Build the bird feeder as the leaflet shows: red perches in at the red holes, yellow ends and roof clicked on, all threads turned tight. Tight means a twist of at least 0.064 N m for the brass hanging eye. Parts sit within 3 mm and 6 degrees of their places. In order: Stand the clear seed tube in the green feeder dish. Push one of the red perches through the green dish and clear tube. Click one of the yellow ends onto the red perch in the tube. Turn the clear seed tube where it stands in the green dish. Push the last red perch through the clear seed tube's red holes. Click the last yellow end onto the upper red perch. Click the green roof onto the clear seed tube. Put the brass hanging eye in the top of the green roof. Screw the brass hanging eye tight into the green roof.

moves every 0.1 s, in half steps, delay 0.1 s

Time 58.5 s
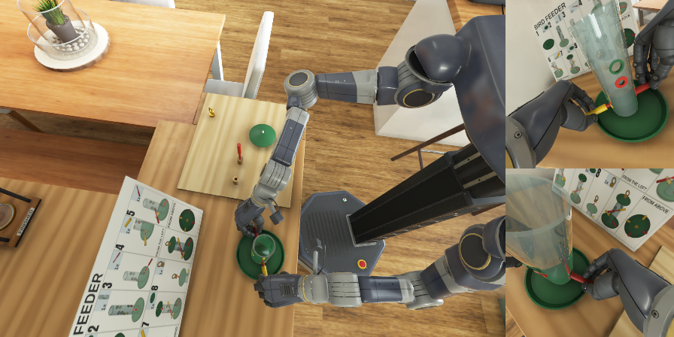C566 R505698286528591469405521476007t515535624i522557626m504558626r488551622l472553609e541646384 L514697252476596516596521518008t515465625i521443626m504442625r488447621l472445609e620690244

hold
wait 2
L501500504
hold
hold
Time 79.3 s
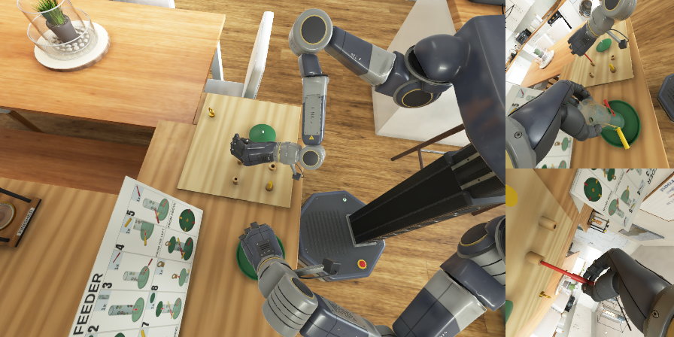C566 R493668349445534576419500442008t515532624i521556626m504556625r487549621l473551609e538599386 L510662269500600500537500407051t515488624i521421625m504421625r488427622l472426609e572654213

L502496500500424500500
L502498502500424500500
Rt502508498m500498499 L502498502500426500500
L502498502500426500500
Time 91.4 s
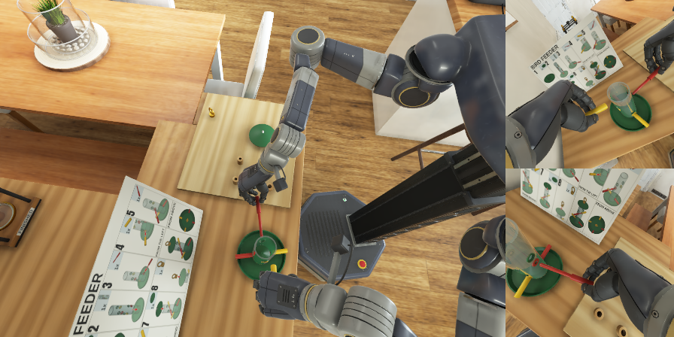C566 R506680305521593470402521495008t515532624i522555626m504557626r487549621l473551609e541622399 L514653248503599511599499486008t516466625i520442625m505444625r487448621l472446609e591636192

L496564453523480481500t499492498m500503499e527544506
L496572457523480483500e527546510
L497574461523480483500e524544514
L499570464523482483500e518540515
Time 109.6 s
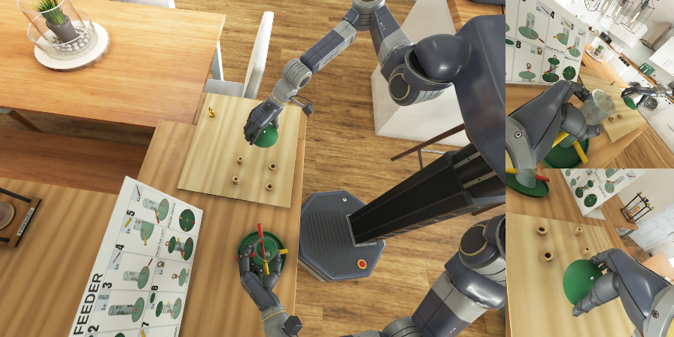C566 R513685367500600500417500445096t515489623i521602625m504601625r487597621l473593608e588616437 L510671268529534589595500469051t515487624i523421625m506421625r491459557l479459552e596673215

R501432423500506500500
R501430423500506500500e434458466 Lr500498499l500499499
R501430423500506500500e435458463
R501432421500506500500e431482458
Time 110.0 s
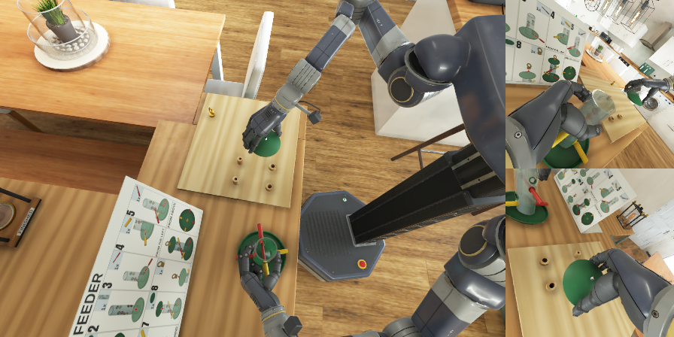C566 R513669350500600500414500448096t515489623i521602625m504601625r487597621l473593608e575607432 L510671268529534589595500469051t515487624i523421625m506421625r490458556l478459551e596673215

R501432421498506500500e430502454
R499436423498506500500e429506448
R499444421500506500500
R500456417500506500500i499494501r501498500
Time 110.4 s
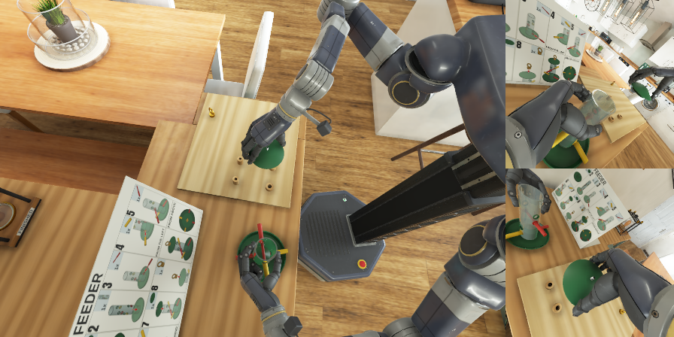C566 R512655333500600500412500453096t515489623i521602625m504601625r487597621l473593608e559605421 L510671268529534589595500469051t515487624i523421625m506421625r490456556l478458550e596673215

R500468413500506500500
R499480409500506500500e444474413
R499494405500506502500e449478406
R499506403500506502500e453490401
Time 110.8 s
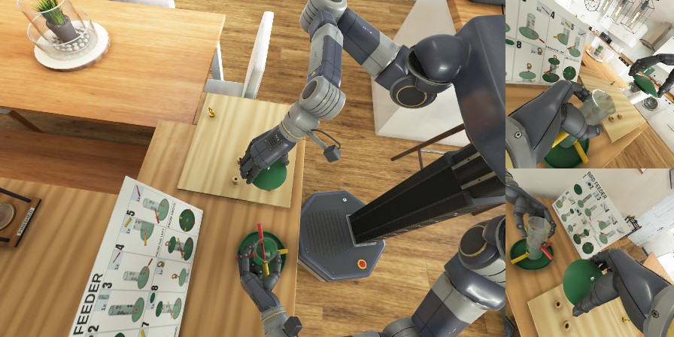C566 R512648316500600500410500456096t515489623i521602625m504601625r488596621l473593608e546599403 L510671268529534589595500469051t515487624i523421625m506421625r490456556l478458550e596673215

R500510401500504500500e460498397
R500512399500504500500e466504394
R500512401500506502500e475508393
R500512401498506500500e484508395
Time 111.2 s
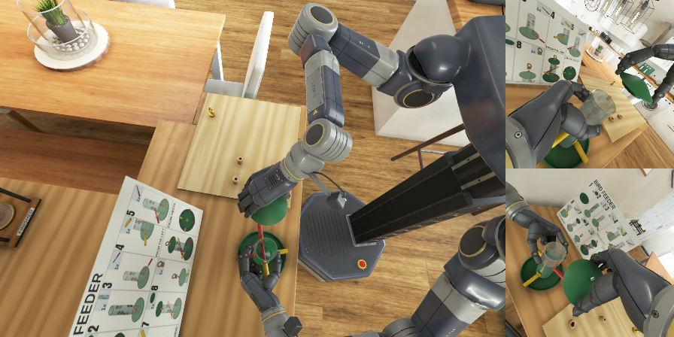C566 R511649290500600501408500461096t515489623i521602625m504601625r488596621l473593608e537598380 L510671267529534589595500469051t515487624i523421625m506421625r490456556l478458550e596673215

R500512401498506500500e493510394
R501510417e498514411
R502506458500502502500e501510452
Re501500492
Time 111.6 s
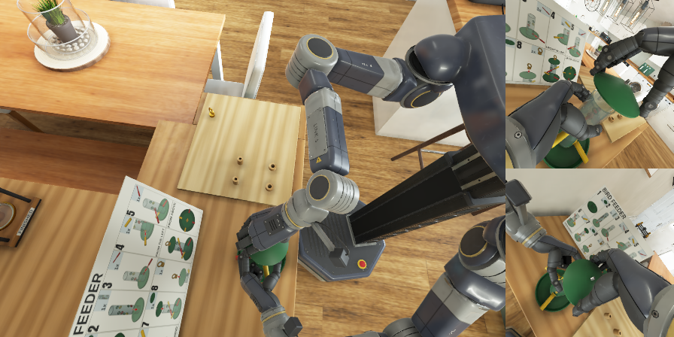C566 R511652269501600500407501465096t515489623i521602625m504601625r488596621l473593608e535600358 L510671267529534589595500469051t515487624i523421625m506421625r490456556l478458550e596673215

hold
hold
hold
R502504502496500497500
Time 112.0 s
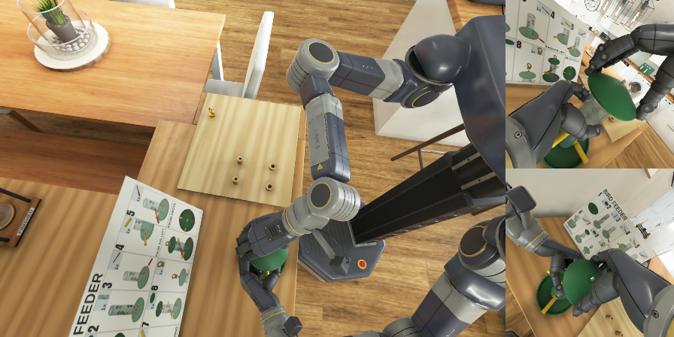C566 R510653268500600500406500465096t515489623i521602625m504601625r488596621l473593608e535600357 L510671268529534589595500469051t515487624i523421625m506421625r490456556l478458550e596673215

R502510502495500495500t499515503i500496501r500498501
R501514504
R503516505498500498500
R504514503r500499500
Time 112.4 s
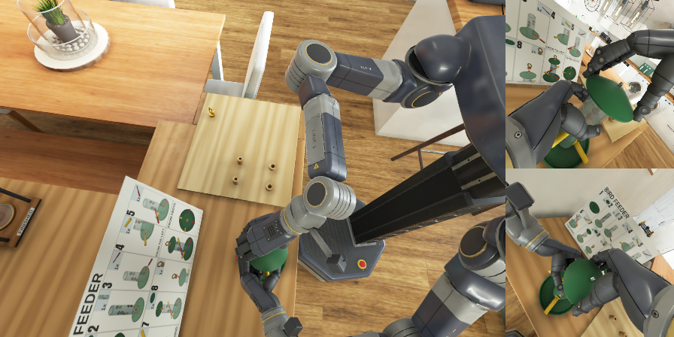C566 R510655268502600498406501465096t515489623i521602625m504601625r488596622l473593608e534601358 L510671267529534589595500469051t515487624i523421625m506421625r490456556l478458550e596673215

R502512502
R502508502
hold
hold
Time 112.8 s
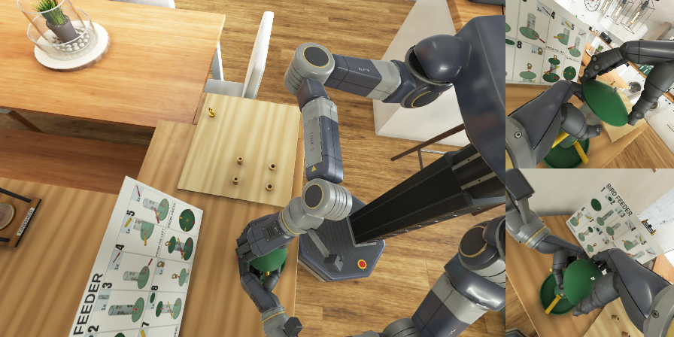C566 R511658268503600498406502465096t515489623i521602625m504601625r488596622l473593608e534603358 L510671267529534589595500469051t515487624i523421625m506421625r490456556l478458550e596673215

hold
hold
R502504502t499519504i499493502m500491501
R504512503t499530504i499488503m500488501r500497501
R504514503t500539503i499483503m500485500r500496501
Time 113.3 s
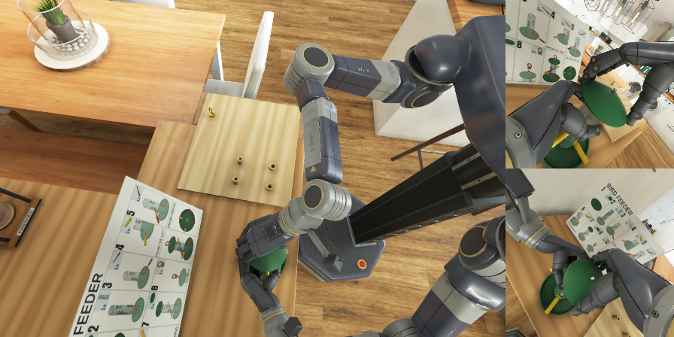C566 R511658268503600498406502465096t515489623i521602625m504601625r488596622l473593608e534604358 L510671267529534589595500469051t515487624i523421625m506421625r490456556l478458550e596673215

R504520503502500500500
R502528502t501539503i499483503
R502534502i500481503
R502538502502500500500
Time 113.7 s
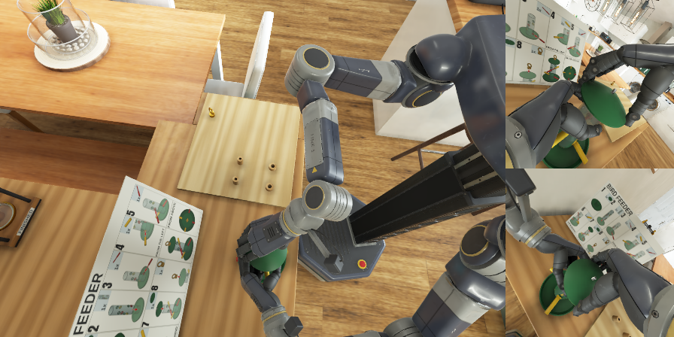C566 R511659268502600498406501465096t514489623i520602625m503600625r487596622l473593608e534604358 L511671267529535589595500470051t515487624i523421625m506421625r490456556l478458550e596673215

R502538502
R502526502
R502512502e501498496
R502496502e502490498
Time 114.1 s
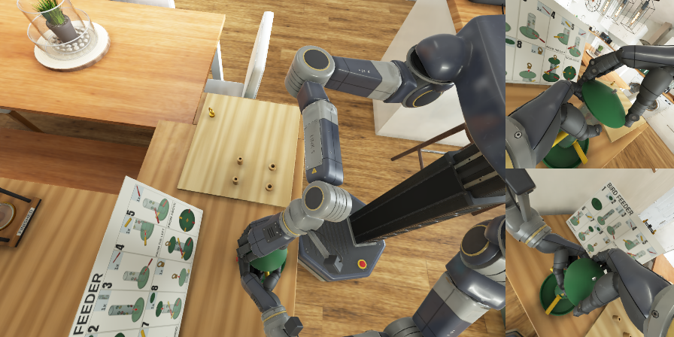C566 R511660268502600498406501465095t514489623i521602625m503596625r487594622l473593608e534605357 L511671267529534590595500470051t515487624i523421625m506421625r490456556l478458550e596673215

R504486503e502488500
R504486503
hold
hold
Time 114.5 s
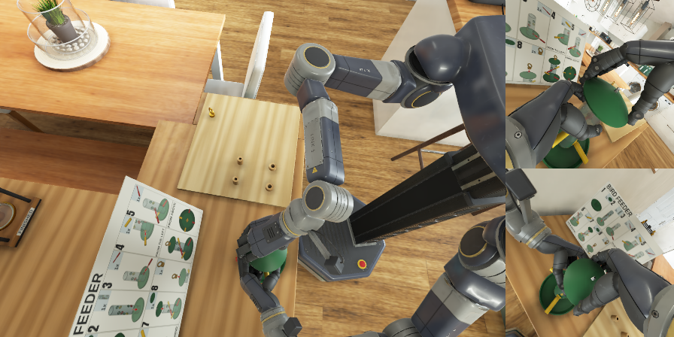C566 R511658267502600499406502465094t514490624i521602625m504596625r487594622l473593608e534603357 L510671267529534589595500469051t515487624i523421625m506421625r490456556l478458550e596673215

hold
Lt500487498m500506499
hold
R501502504t502544502i499478503m500488500r500497500
R501510504498500498500t502545502i498477503
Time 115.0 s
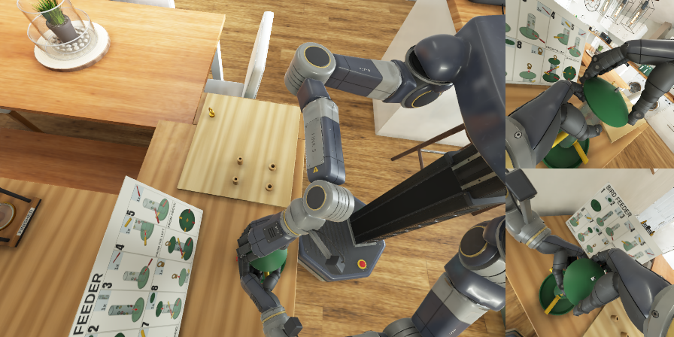C566 R511657268502600499406501465094t514490624i521602625m504596625r487594622l473593608e534602357 L510671267529534589595500469051t515487624i523421625m506421625r490456556l478458550e596673215

R502516502499500496500
R502516502499500496500r501497500
R502520502499500496500
R502526502499500496500
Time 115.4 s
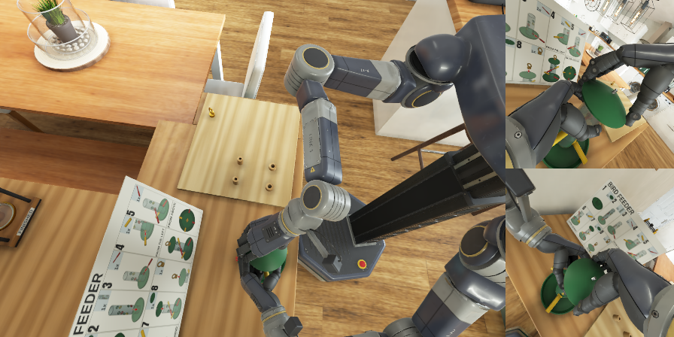C566 R511659268504600497406503465094t514490624i520602625m503596625r487594622l473593608e534604358 L511671267529534589595500470051t515487624i523421625m506421625r490456556l478458550e596673215

R502532502499500494500 L502498502500500502500
R504538503499500494500
R504546503501500494500
R503552505501500492500i501477504m501490500r500496500
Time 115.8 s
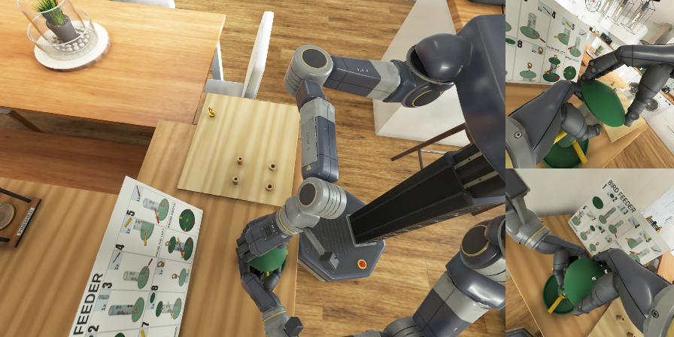C566 R511660268507600494406504465094t514490624i520602625m503594625r487593622l473593608e533606359 L511671267528534590595500470051t515486624i523420625m506420625r490456556l478458550e596673215

R503546505 Lt500490500m500509499
R504534503r500496500
R504520503r500499500e501502496
R504508503e501496496
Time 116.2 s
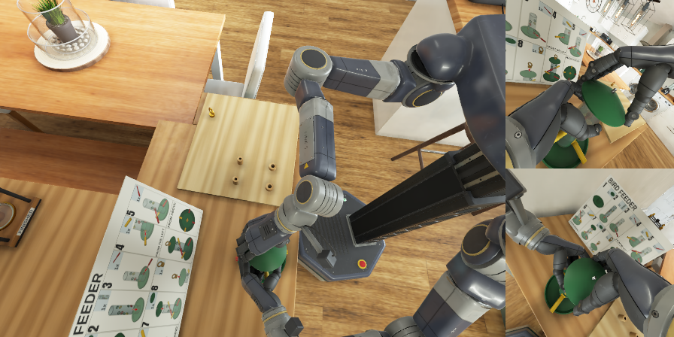C566 R511660268509599493406506465093t514490624i520604625m503593625r487592622l473593608e533607360 L511671267528533590596499470051t515486624i523420625m507420625r490456556l478458550e596673215

R504502503t502545502i500475504e501496496
R504502501r501497500
hold
R504502503500498500500
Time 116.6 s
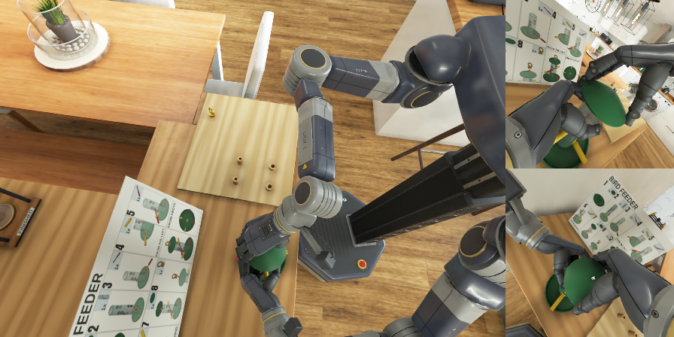C566 R511660268510599494406508466093t514491624i520604624m503594625r487592622l473593608e533606360 L510671267528533590595500470051t515486625i523420626m507420626r490456556l478458550e596674215

hold
hold
R504500501t501535503i500479504m501493500
R504496501t500526504i500484504m501495500r500498500
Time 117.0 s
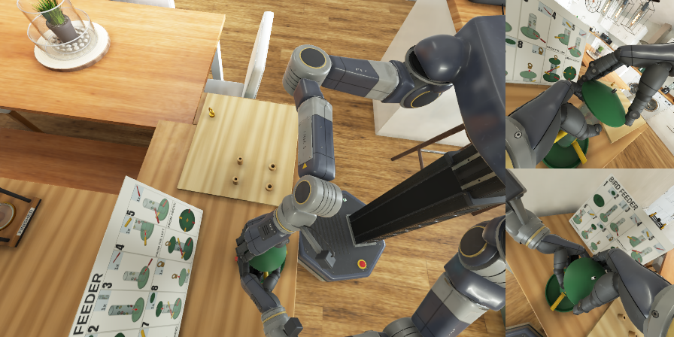C566 R511660268510599494406507465093t515491624i520604624m503594626r487592622l473593608e533606360 L510671267528534590595500470051t515486624i523420626m507420626r490456556l478458550e596674215

R504492501t500520504i500487504m501496500r500499500
R504490503t500517503i500489503m501497500
R502492502t500515503i500490502m500498499r501500500 Lt501488498i500506499
Rt500513503i500493502
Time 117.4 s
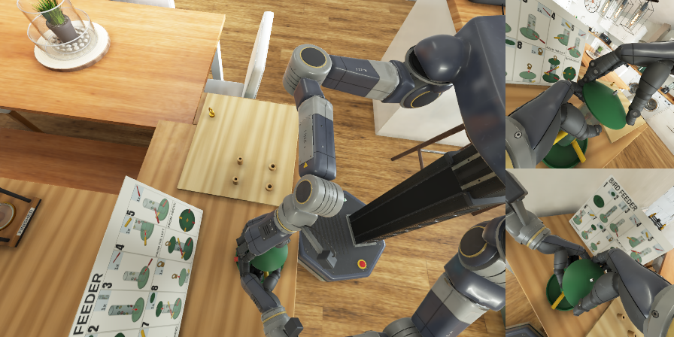C566 R511658268511599494407508465092t514491624i521602625m504593626r487592622l473593608e533605360 L511671267528534590595500470051t514487625i524421625m507421626r490456556l478458550e596674215

Rt500508502i500498501m500500499r500501500
hold
hold
hold
R504504503t500506502
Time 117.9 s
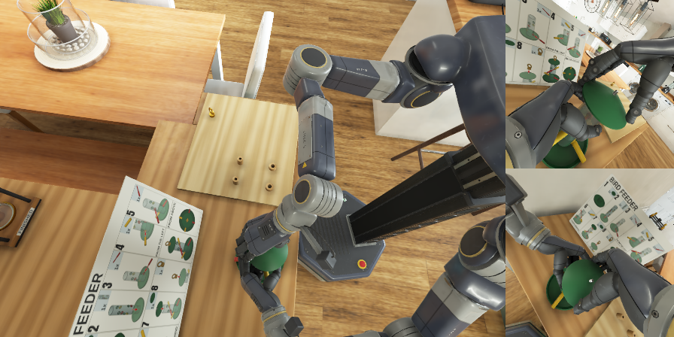C566 R511658268511599495407509465092t514492624i521602625m503595625r487593622l473593608e533605359 L510671267528534590595501470051t515488624i524422625m507421625r490456556l478458550e596674215

R504506503t500504501i500497501
R502506502t500502500i500499500m500499500l500501500
Rt500499500i500501500m500501500r500501500
R504506503t500499499i500502499m500503500r500503500l500502499
Rt500498500i500504499m500504500r500504500l500503499
Rt500497499i500505498m500505500r500505500l500504498
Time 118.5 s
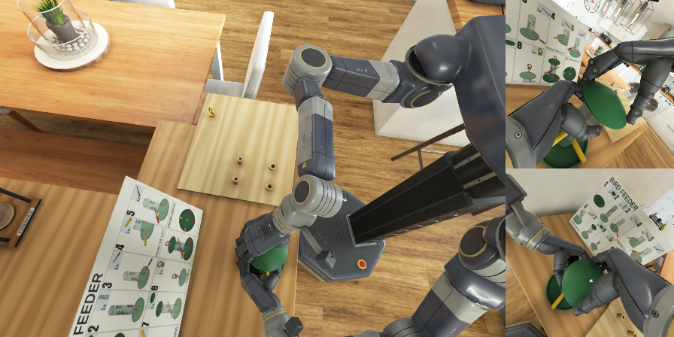C566 R511659268511599494407508465095t514489623i521603625m503596625r487594622l473594607e533606359 L510671267528534590595500470051t515488624i524422625m507421625r490456556l478458550e596674215

Rt501489494i501516491m500516496r500518496l500511494 L502498502t502487499i499504500m499506499
Rt501489493i501517490l499515491
Rt501494496i501515489m501513496r500513496
Rt501500500i500502498m501504499
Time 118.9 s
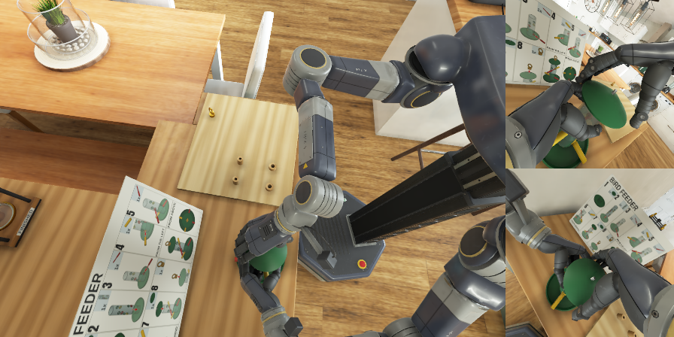C566 R511659268510599494407508465096t515483621i521612621m503607624r487606621l473602604e533606360 L510671267528534590595500470051t515487624i524421625m507421625r490456556l478458550e596674215

Rt500502502i500494504
Ri500492506
Rm500499500
hold
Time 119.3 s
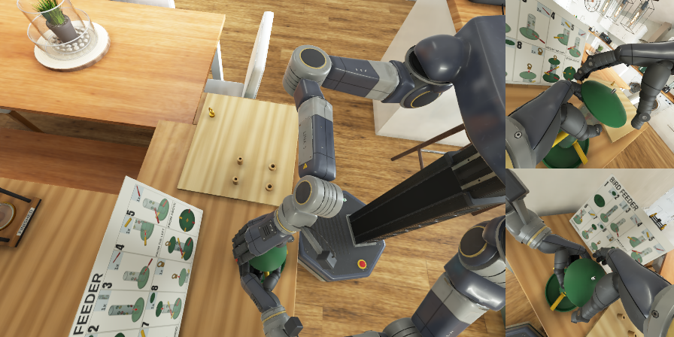C566 R511659268510599494407508465096t515480619i521615619m504614621r487614618l472611597e533606360 L510671267528534589595500470051t516487624i523421626m506421626r490456556l478458550e596673215

R502494502
R502474502
R502454502
R502444502e506470499
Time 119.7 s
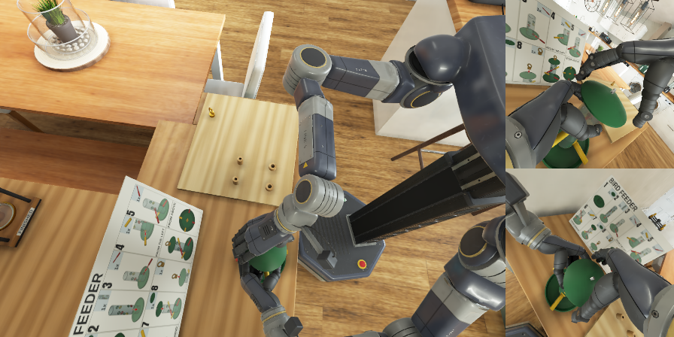C566 R511658268511599495407508465096t515481619i521613620m504613621r487614618l472611597e533605360 L510671267528534589595500470051t516487624i523421626m506421626r490456556l478458550e596673215

R504446503
R504468503
R502490502
hold
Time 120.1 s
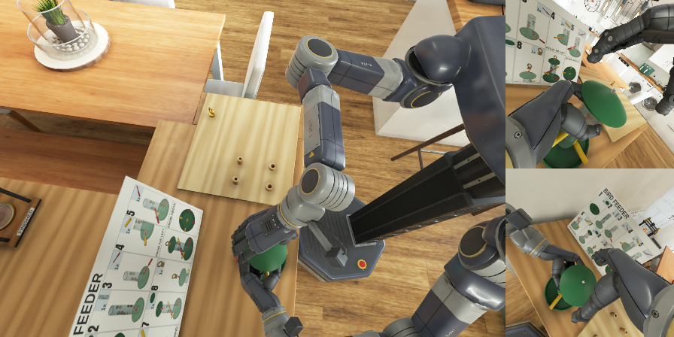C566 R511647268510599494407508465096t515481619i521613620m504613621r487614618l472611597e535600359 L510671267528534589595500470051t516487624i523421626m506421626r490456556l478458550e596674215

hold
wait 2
Rt500501501i500498501r500495501l500499500
Rt500504502i501496503m501497502r500470502l501484508
Rt500506503i502494503m502495503r501436482l504452506
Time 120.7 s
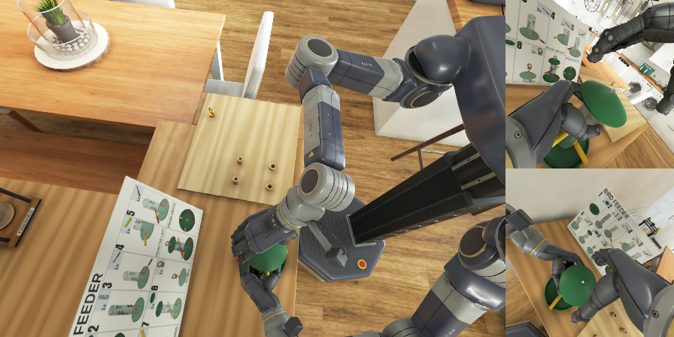C566 R511647268510599494407508465096t515481619i521613620m504613621r487613618l472611598e535600359 L510671267528534589595500470051t516487624i523421626m506421626r490456556l478458550e596674215

Rt500506503i502494503m502494504r502435456l507432481
Rr503458449l506445458 Lt500488499m500507499
Rr502487469
Rm500499500
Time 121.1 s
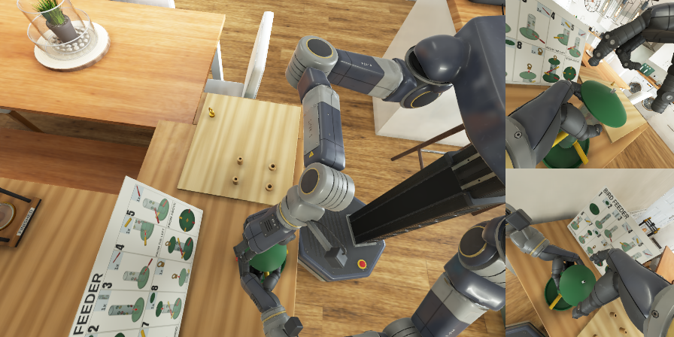C566 R511647268510599494407508465096t515487623i523606624m506608625r489542580l478542584e535600359 L510671267528534589595500470051t516487624i523421626m506421626r490456556l478458550e596674215

Rr500500498
R497502518t500507502i500490501m500493500r500500495l500501495
R484514554500496502500t500512501i500485501m500488500
R472526585500494502500t500511501i500486501m500488500r500500497e498514585
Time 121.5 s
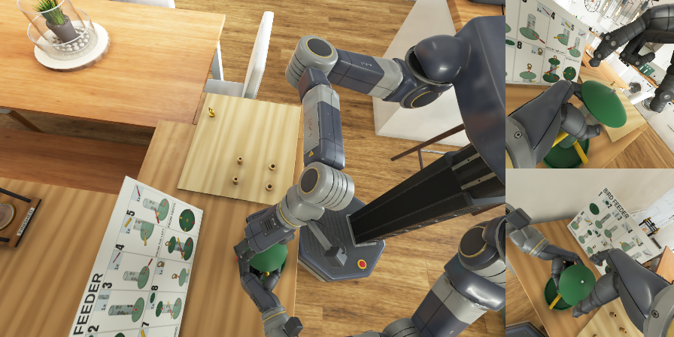C566 R511647268510599494407508465096t515487623i523605624m506606625r490540570l479538564e534600361 L510671267528534589595500470051t515487624i523421626m506421626r490456556l478458550e596674215

R468528597500494502500t500512500i500488500m500488500
R470528597502494502500t500511500i500488500m500488500
R473528593502492502500t500512500i500489500m500488500e515522583
R473530593502492502500t500512500i500489500m500488500e521520582
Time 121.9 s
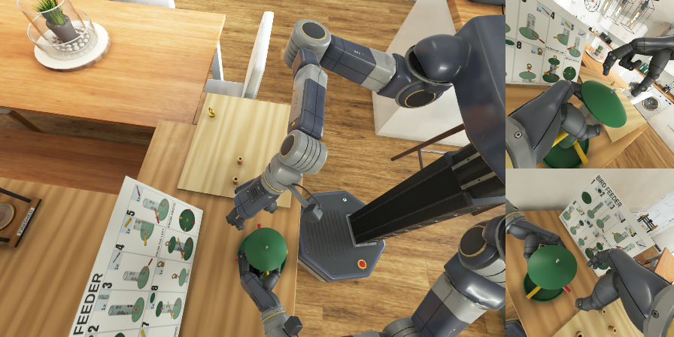C566 R504653286509599495408506461073t515502624i523587626m506591625r490540566l478539560e535604380 L510671268528535589595500470051t515487624i523421626m506421626r490456556l478458550e596673215

R471528593500494502500t500511500i500490500m500488500e525524578
R471528593500494502500t500510500i500495500m500489500e528530573
R471528595502494502500t500508500i500496500m500495500e533528569
R469528595502494502500t500503500m500497500e536526564
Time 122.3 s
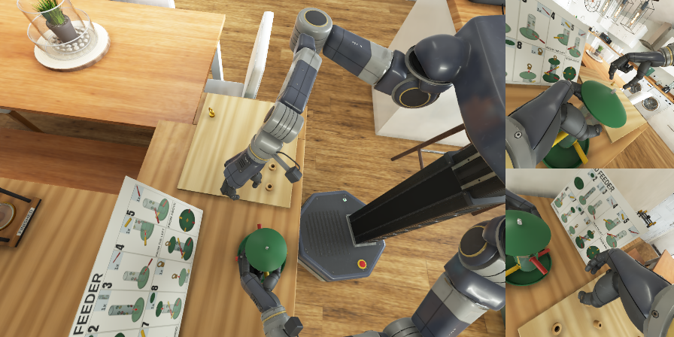C566 R496660309507600496411505456041t515517625i523573626m506574625r490540566l478539560e541609399 L510671267528534589595500470051t515487624i523421626m506421626r490456556l478458550e596673215

R469530593500494502500t500499500i500499500e538530560
R471528593500494502500t500503499i500497499m500497499r500501499l501500499e539530554
R471528593502494502500t500501500i501500500m500499500r500501500l501500500e538528548
R471530593502492502500t500503500i500498500m500499500e539530542
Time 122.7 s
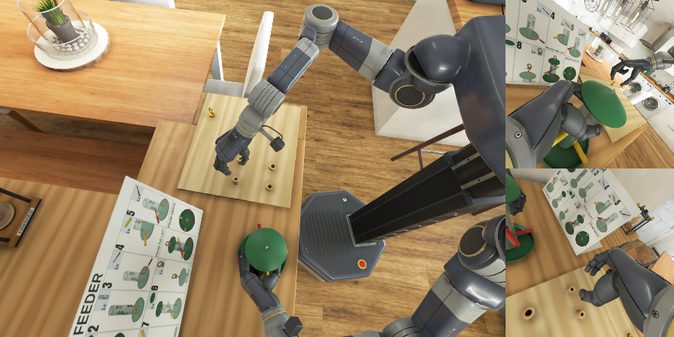C566 R489667330506600497413504451036t515520624i523571625m506571625r490540566l479539560e550615413 L510671267528535589595500470051t515487624i523421626m506421626r490456556l478458550e596674215

R471528593502492502500t500501500i500501500m500501500e534532533
R471528593502494502500e532530529
R471528591502494502500i500501500m500501500e529534522
R469528591501494504500t500499500e522530515
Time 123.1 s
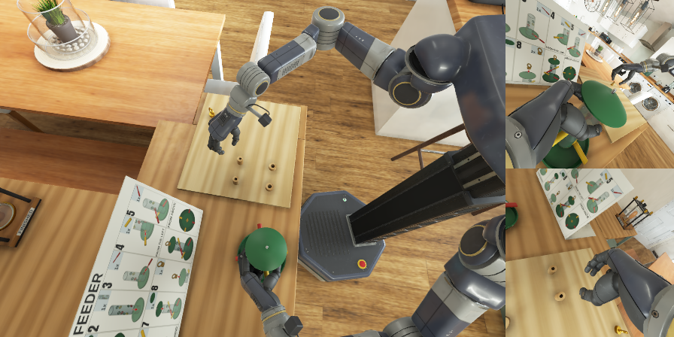C566 R482674351505600498415503447033t515523624i523571625m506571625r490541566l479539560e558622421 L510671268528534589595500470051t515487624i523421626m506421626r490456556l478458550e596674215

R471530591501494504500e522528513
R471528593502492502500e515530506
R471528593500492502500e504528499
R471528591502494502500
